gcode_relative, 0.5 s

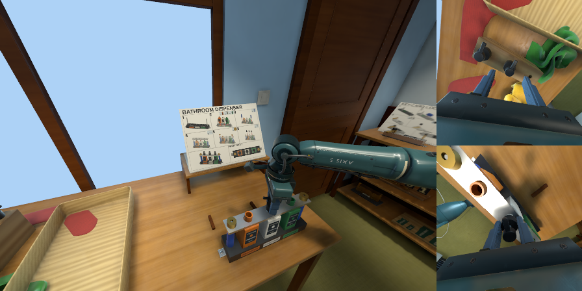R 429 -216 159, 1 0 -100, 98 -21 1, 32. L 435 663 196, 1 -2 -100, -89 -45 0, 58. Base. Camera 120 -10 545, 88 -9 -46, -11 -99 0

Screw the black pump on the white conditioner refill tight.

T1 G91 G1 X0.2 Y-0.2 Z0.0 A0.3 B-0.3 C-57.6 S0.0
